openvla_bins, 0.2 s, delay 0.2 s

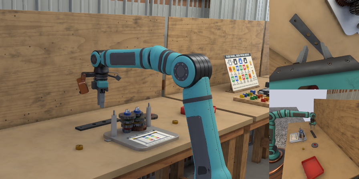R -166 71 1712, -3 98 20, 31 20 -93, 44. Camera 525, 3 -98 -20

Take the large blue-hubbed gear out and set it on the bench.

142 119 112 127 157 134 101
